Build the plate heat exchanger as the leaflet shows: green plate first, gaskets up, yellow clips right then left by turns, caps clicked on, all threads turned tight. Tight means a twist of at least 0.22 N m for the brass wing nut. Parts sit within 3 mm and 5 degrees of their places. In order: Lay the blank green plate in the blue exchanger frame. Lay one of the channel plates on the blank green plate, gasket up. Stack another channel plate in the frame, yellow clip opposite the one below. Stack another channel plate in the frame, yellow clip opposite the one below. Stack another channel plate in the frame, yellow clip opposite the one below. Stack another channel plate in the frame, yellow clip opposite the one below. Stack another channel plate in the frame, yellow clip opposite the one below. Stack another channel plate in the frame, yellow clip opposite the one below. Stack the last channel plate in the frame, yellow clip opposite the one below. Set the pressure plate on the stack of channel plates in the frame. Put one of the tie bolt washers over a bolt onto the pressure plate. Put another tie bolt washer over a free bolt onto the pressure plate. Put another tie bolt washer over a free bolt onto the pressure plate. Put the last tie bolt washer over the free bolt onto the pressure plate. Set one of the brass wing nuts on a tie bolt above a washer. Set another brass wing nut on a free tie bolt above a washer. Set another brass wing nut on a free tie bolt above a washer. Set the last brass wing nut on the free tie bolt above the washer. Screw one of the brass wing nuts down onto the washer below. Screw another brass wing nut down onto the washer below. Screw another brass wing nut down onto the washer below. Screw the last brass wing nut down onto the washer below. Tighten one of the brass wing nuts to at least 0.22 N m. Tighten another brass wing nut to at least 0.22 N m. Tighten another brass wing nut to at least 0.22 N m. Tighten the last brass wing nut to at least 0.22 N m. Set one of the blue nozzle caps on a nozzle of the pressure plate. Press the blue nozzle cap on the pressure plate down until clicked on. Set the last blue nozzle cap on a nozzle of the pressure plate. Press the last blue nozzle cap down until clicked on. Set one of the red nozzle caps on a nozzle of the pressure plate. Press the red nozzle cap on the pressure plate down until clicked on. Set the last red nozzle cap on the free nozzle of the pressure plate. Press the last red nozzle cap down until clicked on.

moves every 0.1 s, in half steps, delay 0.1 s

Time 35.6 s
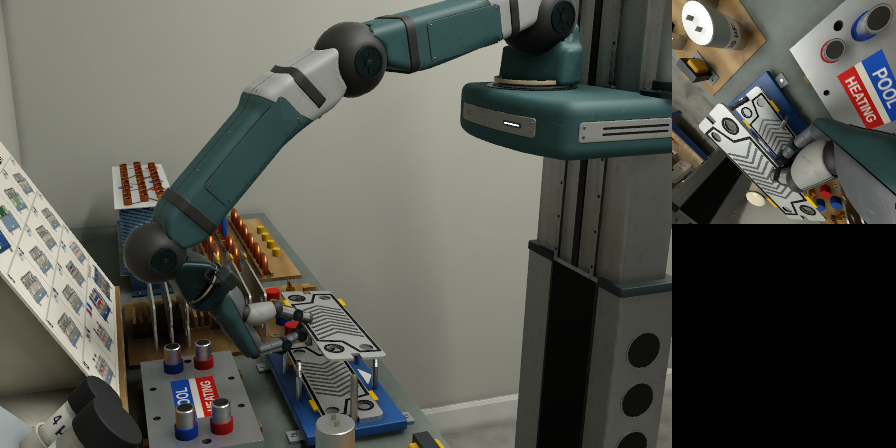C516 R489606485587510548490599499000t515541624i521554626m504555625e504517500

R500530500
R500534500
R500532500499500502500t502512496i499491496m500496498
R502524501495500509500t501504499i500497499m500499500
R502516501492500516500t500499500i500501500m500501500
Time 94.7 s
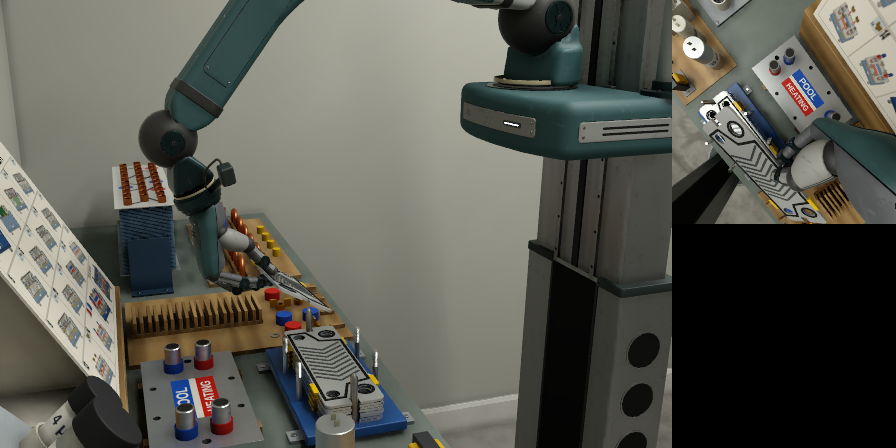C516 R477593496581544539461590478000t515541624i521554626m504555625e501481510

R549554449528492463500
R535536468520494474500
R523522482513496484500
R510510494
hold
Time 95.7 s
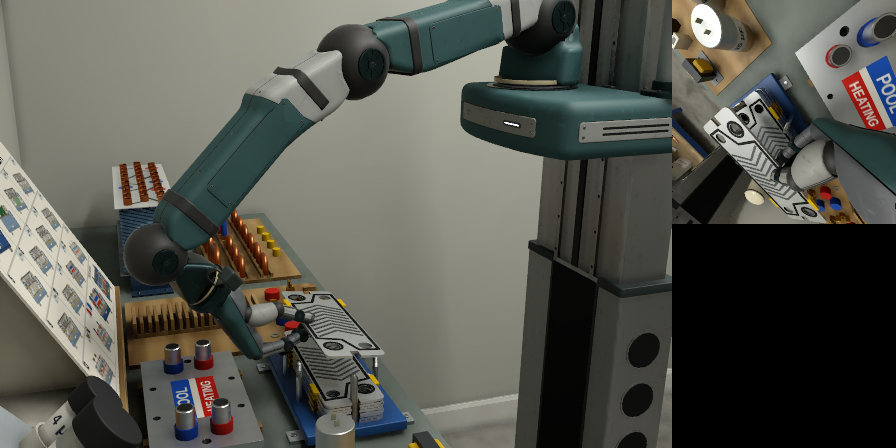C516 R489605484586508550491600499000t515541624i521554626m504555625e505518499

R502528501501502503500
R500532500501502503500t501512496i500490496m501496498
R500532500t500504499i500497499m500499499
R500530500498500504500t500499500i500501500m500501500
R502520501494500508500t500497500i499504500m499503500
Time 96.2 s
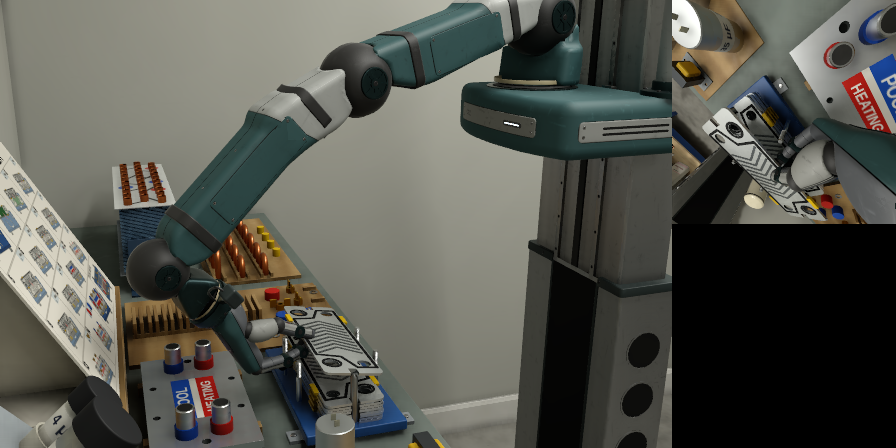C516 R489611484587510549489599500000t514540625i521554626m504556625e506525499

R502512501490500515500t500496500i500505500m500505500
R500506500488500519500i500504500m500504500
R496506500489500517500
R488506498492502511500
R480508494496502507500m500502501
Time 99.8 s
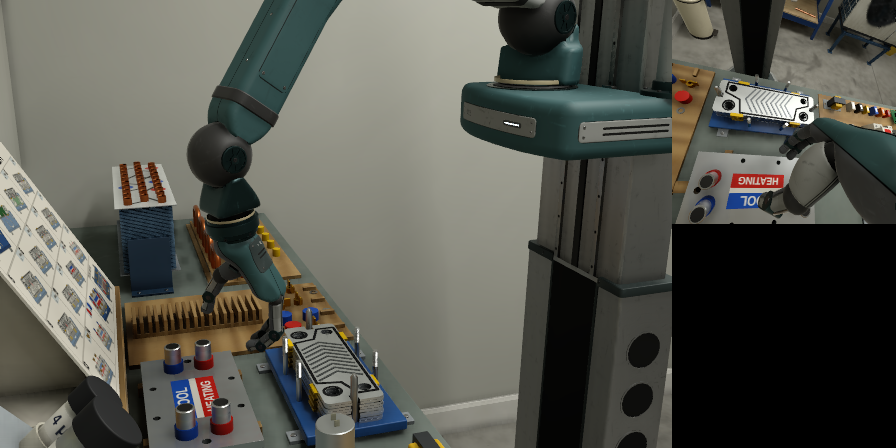C516 R465601475452585522584552485060t515509624i521584626m504585625e512474497

R490518520492430485500
R491518518493438487500
R492514511494454490500
R495508506497470494500
R499504502497486496500
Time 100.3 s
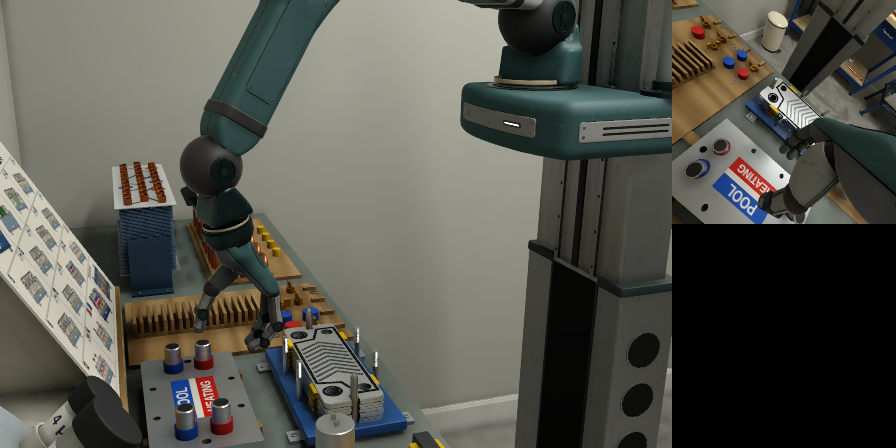C516 R463605478459591490585542532060t515509624i521584626m504585625e508477500

hold
R500500500
hold
R500502500500500500500
R500512500
R502528501
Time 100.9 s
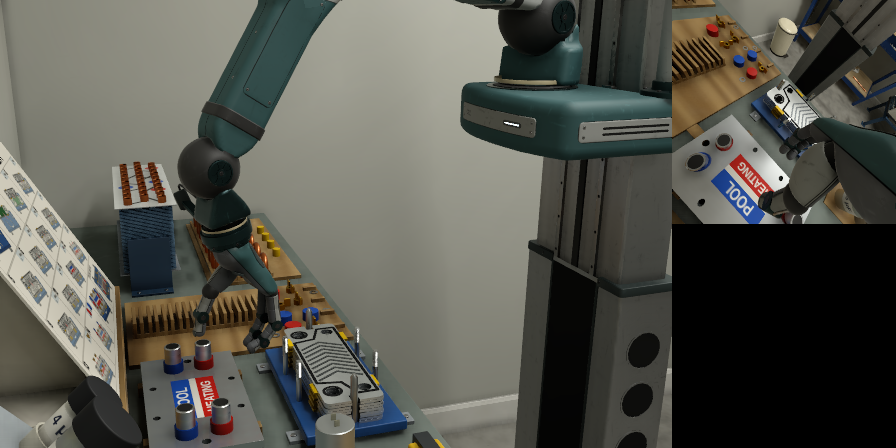C516 R463606478461591487583541537060t515509624i521584626m504585625e508477500

R502554501
R502574501
R502576501
R502564501499500502500
R500546500498500504500
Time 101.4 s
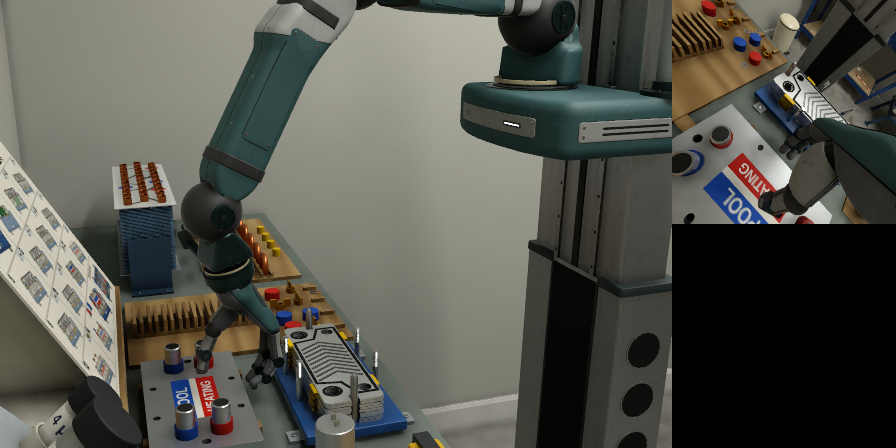C516 R463622479461591487583541537060t515509624i521584626m504585625e505489499

R496528500496500507500
R490512497493500510500
R488502498491500513500
R489494499490502515500
R493492501490502515500
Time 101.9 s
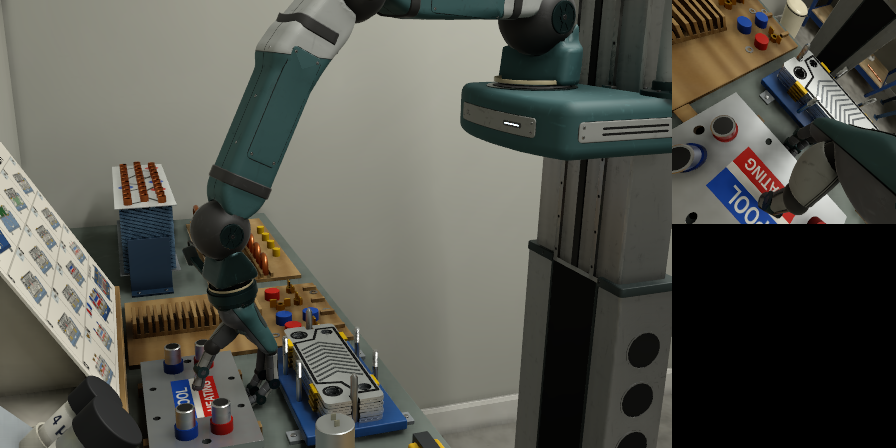C516 R461627478454587483580549535061t515509624i521585626m504585625e505493499

R493492501490502515500i500499500
R493490501490502515500
R491488500491500513500i500496500m500499500
R490486497492500511500i500495500
R490486497494500512500i500494500m500497500
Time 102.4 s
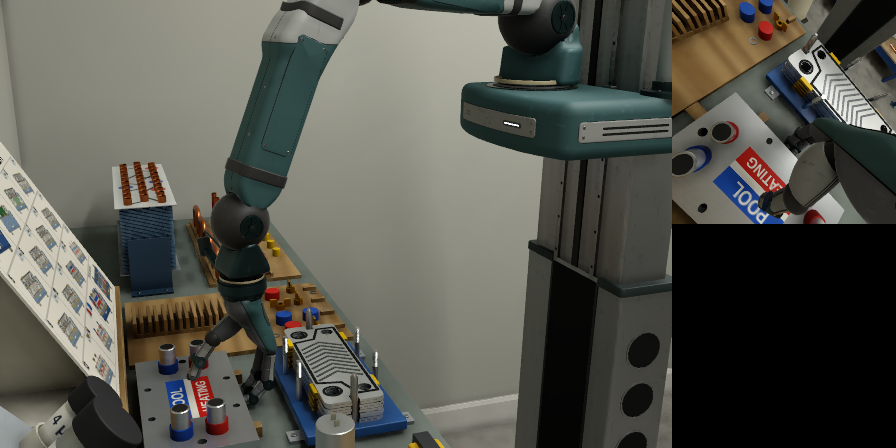C516 R459624478443579477573562529063t515509624i521588625m504586625e505488500

R490488497494500511500i500493500
R489486499494500511500
R489488499494500511500t500506500i500498500m500499499
R496488500491500513500i500499500
R499490502490500515500i500499500m500500499
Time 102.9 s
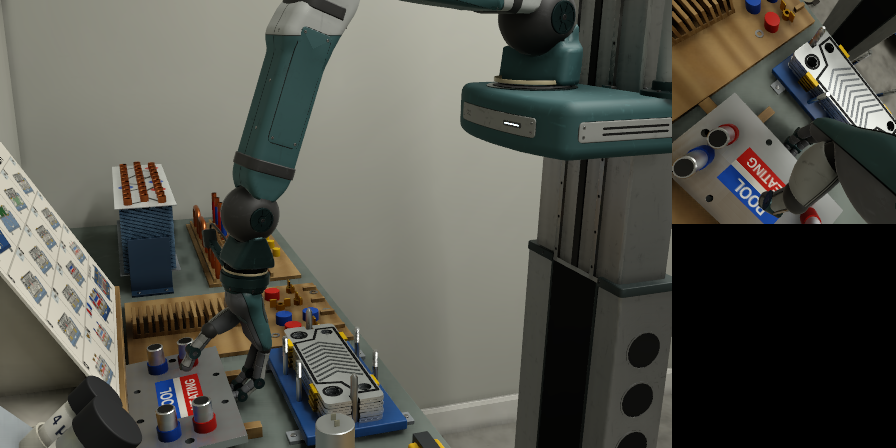C516 R456621477435571472567570525061t515512624i521588625m504586625e505484500

R504492505489500517500t500504500i500499500m500499500
R506494505488500519500t500502500i500496500
R506494505488500519500t501510499i500490501m500494500
R504494505488500519500t501519497i500483500m500490499
R501494503488500519500t502524495i500480499m500488499
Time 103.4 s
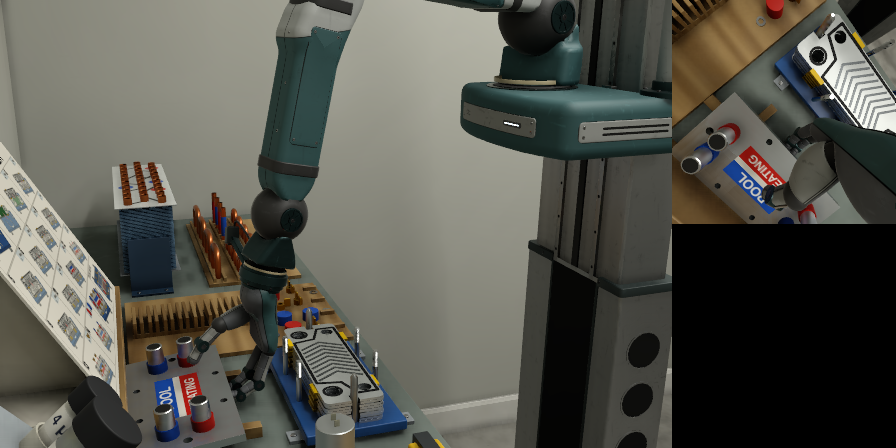C516 R457619478425557467554582517052t516520624i521587625m504587625e506482501

R496496500488500519500t501514497i500486499m500492499
R490500497488500519500t501511497i500485498m500490499
R482502495491500518500t500504499i499488498m500493499
R476504494492500516500t500504499i499488498
R471506491493502514500t500504499i499490498m500496499
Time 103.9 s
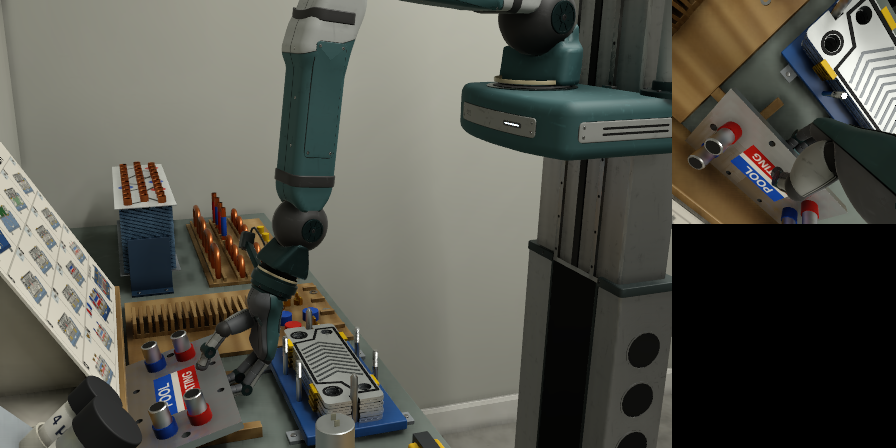C516 R454619477417541462540591509018t517541619i521573625m504575624e505484501

R471510491494502508500t501509497i500484496m500490498
R469508491497502505500t501509497
R472508490i500485497m500491499
R473506491t500506498i500487497m500493499
R481502493499500502500
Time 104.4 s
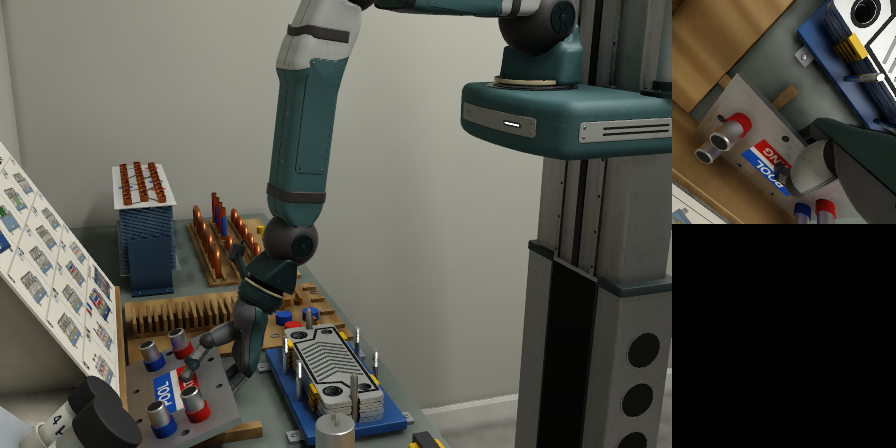C516 R448621475414535462535593506006t517548618i521567624m504569624e504490501

Rt500504499
Rt500502500i499489498
Rt500499501i499491498m500495499
Rt500501500i499490498m500494499
Rt501506497i499487496m500493498
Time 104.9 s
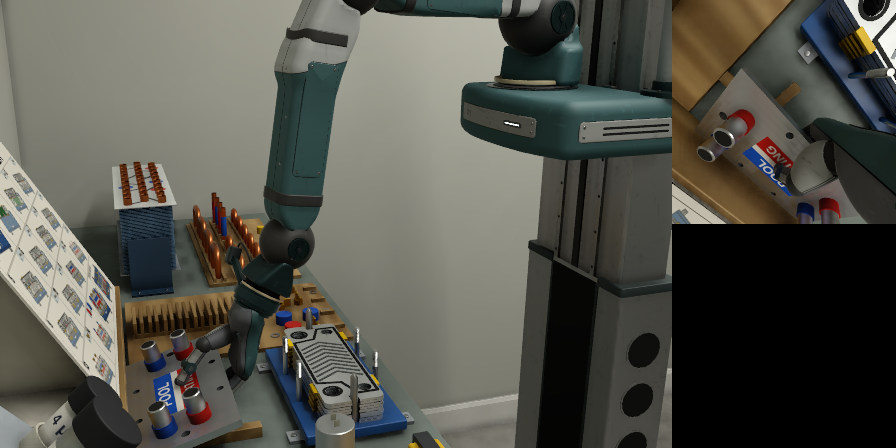C516 R447622475414535462535593506007t517547619i521568624m504569624e503491501

Rt501508496i500486496
Rt501509496i500484496m501491498
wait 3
R498488499t502509496m500491497
R505480503
R509468505
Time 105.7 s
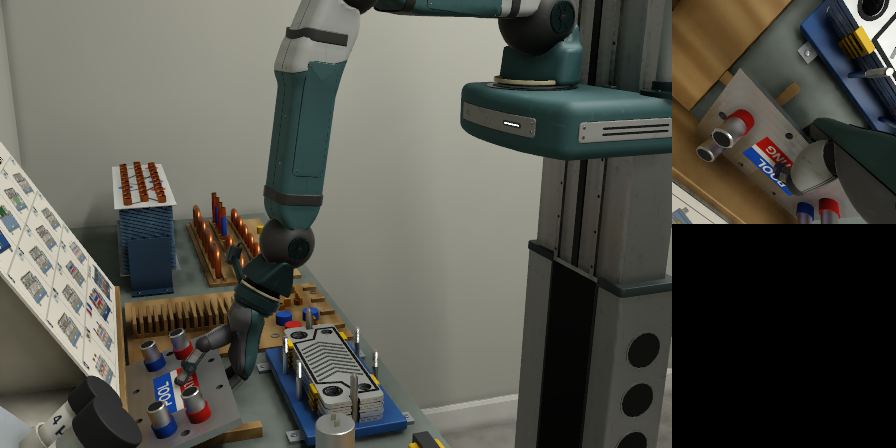C516 R447621475414534462535593506005t517548619i522567625m505568625e503491501

R513458505
R510438503497500505500
R510422503494500511500
R508416502493498514500t502511494
R508420502494500512500t502512494
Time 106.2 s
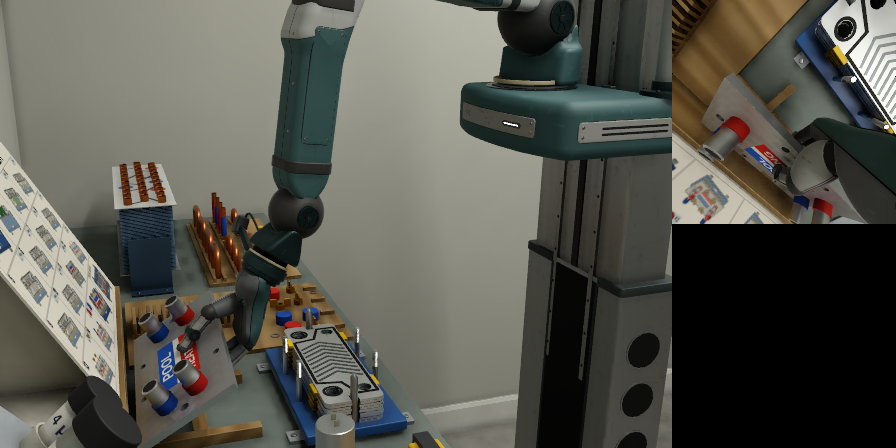C516 R449608476413530461531595504007t517546620i522567625m504569625e506480502

R504440500494500511500
R502460501496500507500m500491497
R502480501498500504500
hold
hold
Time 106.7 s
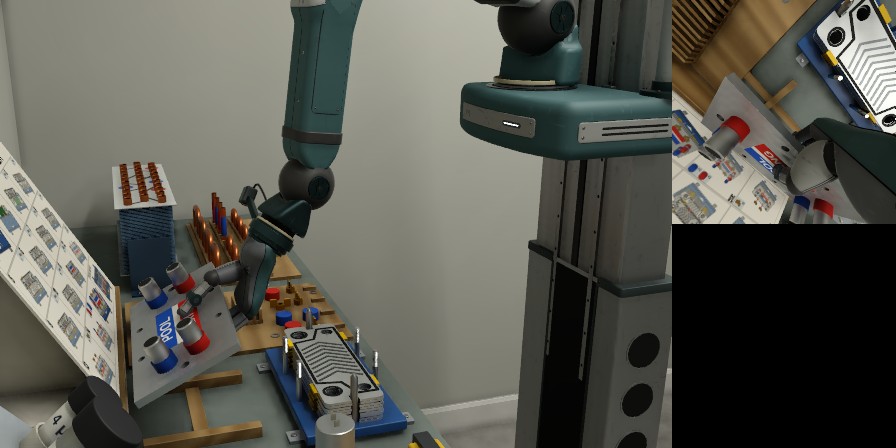C516 R450597476412524460526597501007t517546620i522567625m504569625e509471504

hold
R503496499 B496500504
B487500519
R505494498t503512493 B474499537
B465498552
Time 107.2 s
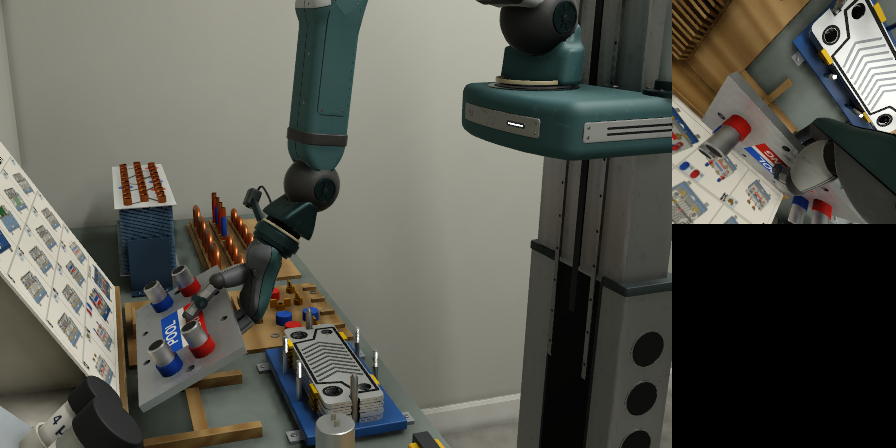C516 R454598472413524457526597502007t517546620i522567625m504569625e511471503

R510492499 B463498552
R504494500499500502500 B471499540
B484500520
R494498501 B489500504
R494500501 B480500496
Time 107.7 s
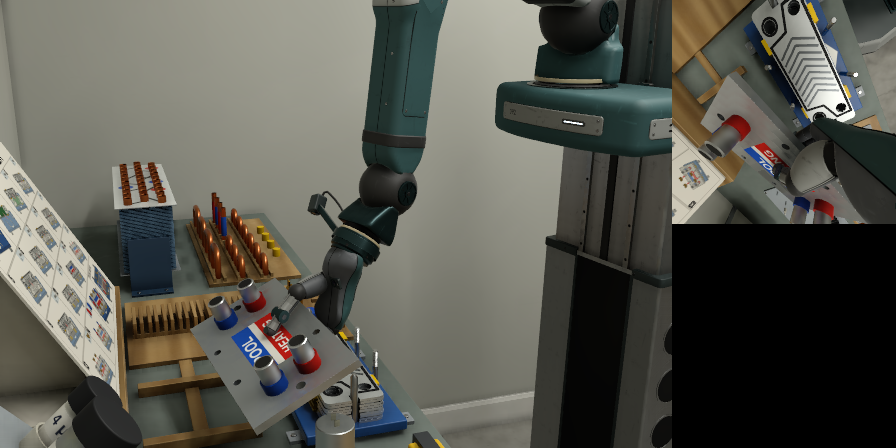C516 R480597460419523445525597505007t518546619i522567625m504568625e533471497

Rt502512494 B463500493
B452500492
Ri498484495 B450500492
B459500493
B474500495
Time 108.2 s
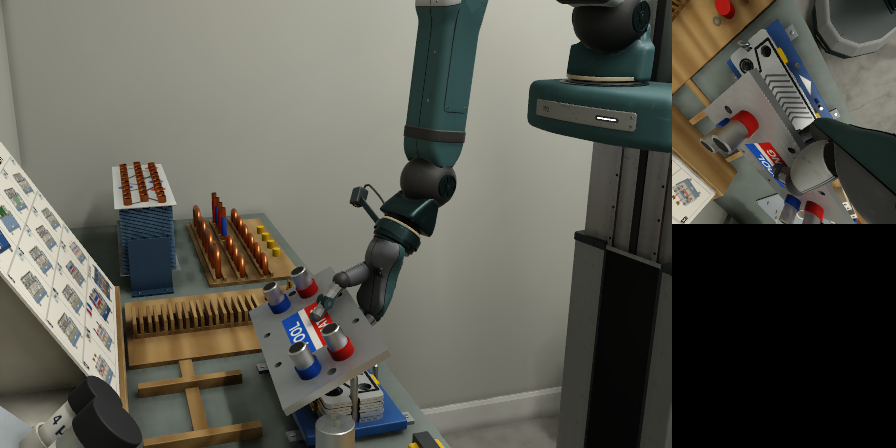C516 R496597472418523447525597504007t518546619i521568625m504568625e547471507

Rm500492498
hold
hold
hold
hold
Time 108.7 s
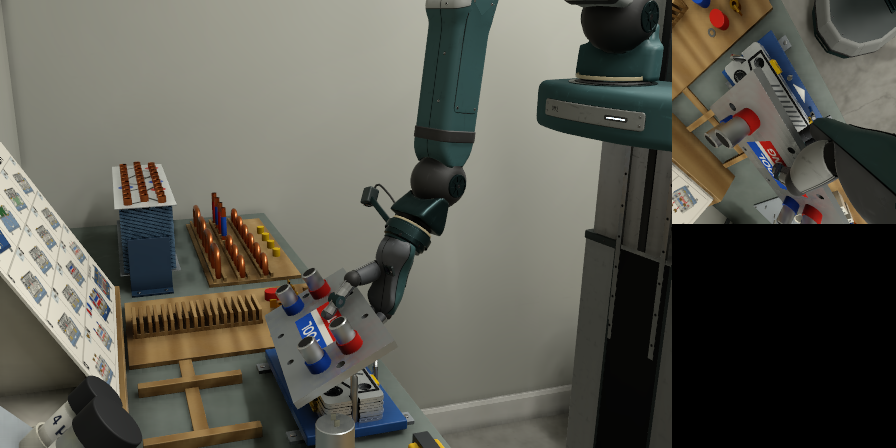C516 R498598474418524448525597504007t518546620i520568625m504568625e552471510

hold
hold
Rt501512494
B500500504
B500500512
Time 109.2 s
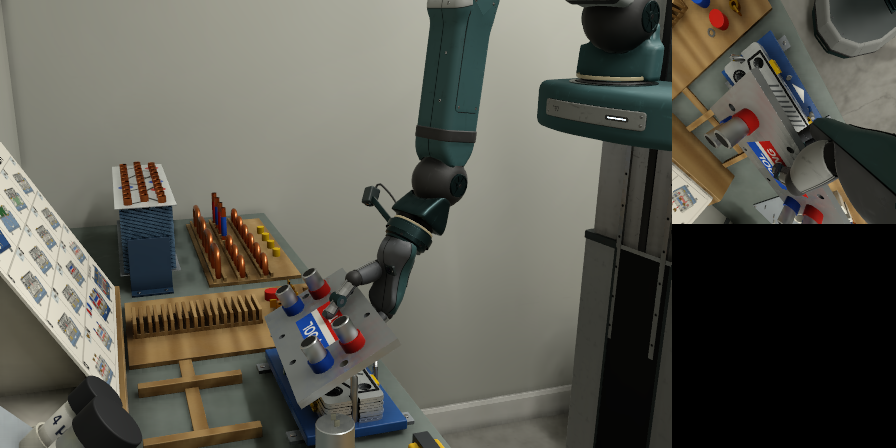C516 R498598474418523448525597504007t518546620i520568625m504568625e552471510

B500500523
B500500533
B500500542
R504494501 B500500550
B500500558
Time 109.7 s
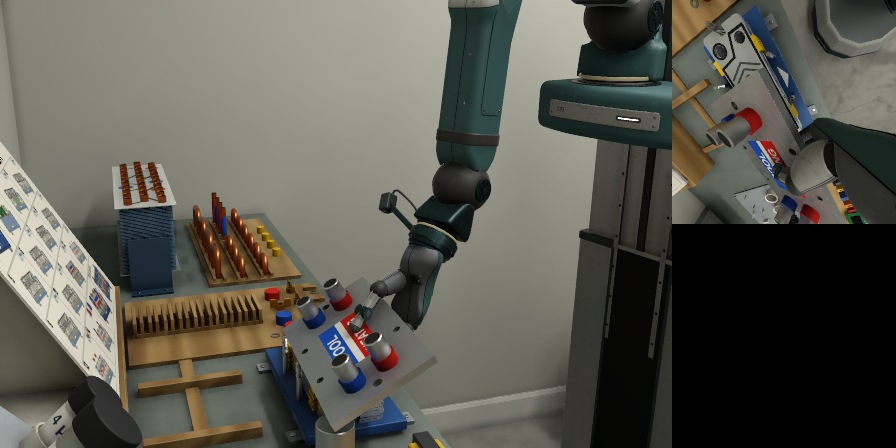C516 R508598461424523440524597507007t518546620i520568625m504568625e557471504

R504496498 B500500565
B500500572
B500500577
Rt501512494 B500500581
B500500584
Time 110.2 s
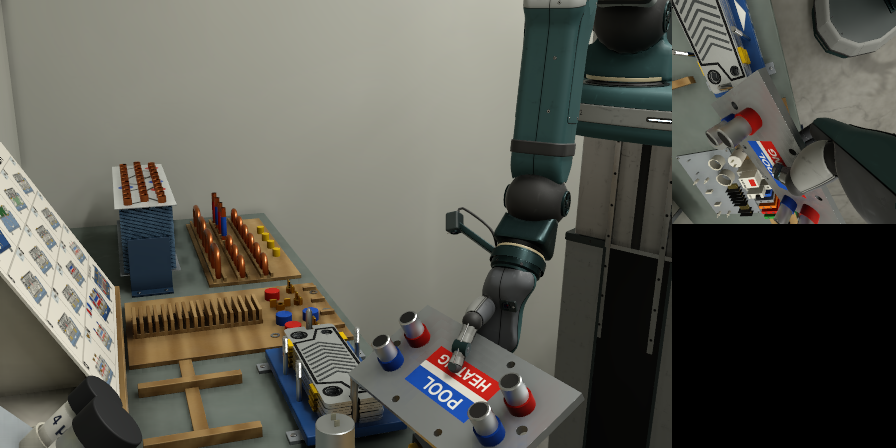C516 R538598435441524423522597512007t518546620i520568625m504568625e574471489

B500500586
B500500587
B500500587
B500500585
B500500582
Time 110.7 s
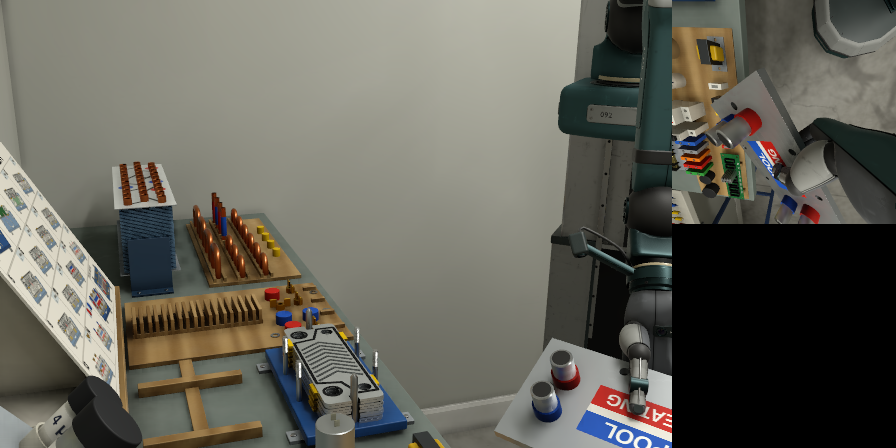C516 R581598414467524409517597519007t518546620i520568625m504568625e599471476

B500500578
Rt500512493 B500500574
B500500567
B500500560
Rt501512494i500484495 B500500552
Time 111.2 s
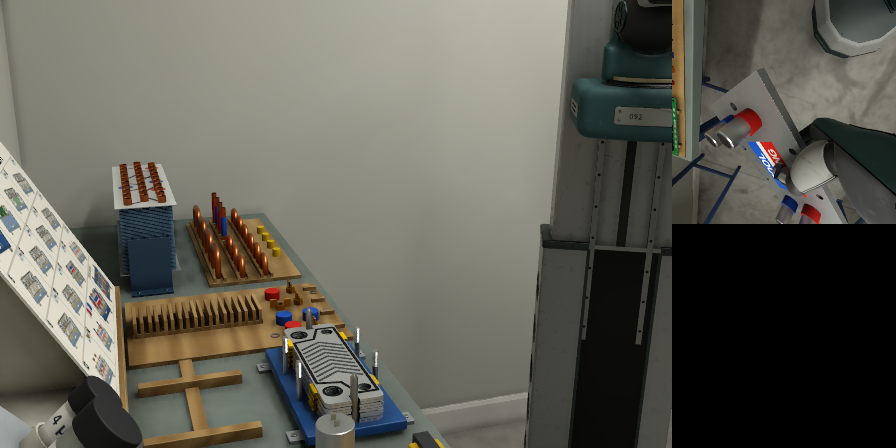C516 R622598407492524403512597522007t517546619i520568625m504568625e624471472

R498494502 B500500544
B500500534
B500500525
B500500515
R498496502 B498500506
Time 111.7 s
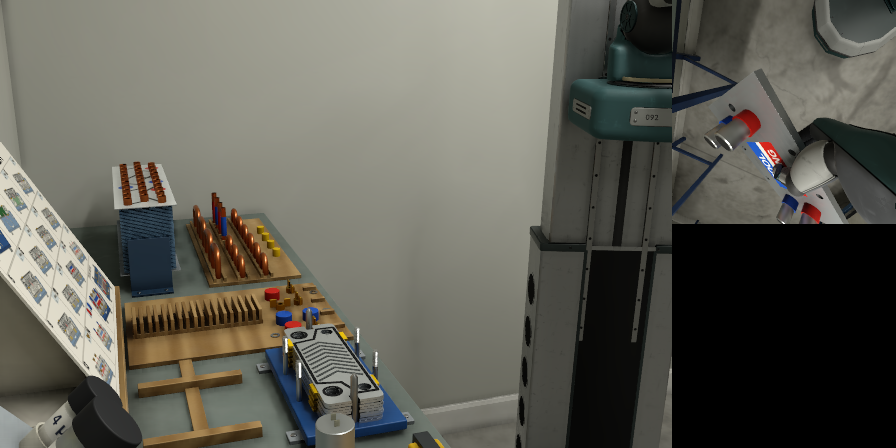C516 R643598407505523403509597524007t517546620i521568625m504568625e638471472

B489500500
R498494504 B474500499
B457500499
B446500499
B442500499
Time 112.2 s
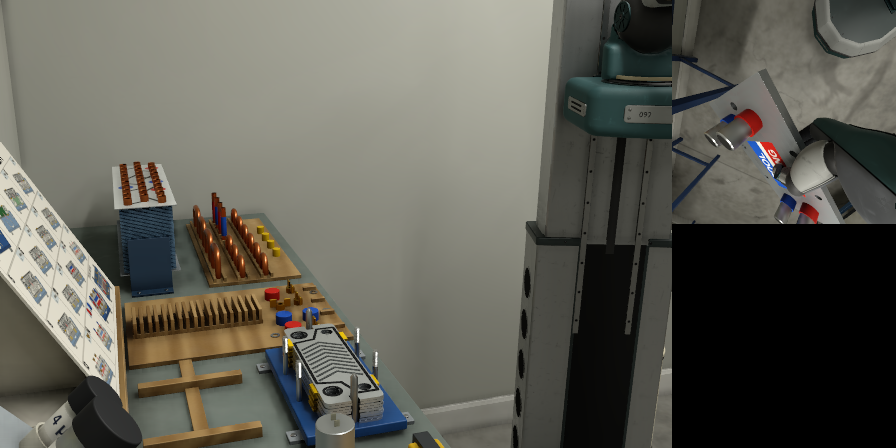C516 R644598419505524403509597524007t517546620i521568625m504568625e639471481

B446500499
B455500500
B469500500
B486500499
B498500494
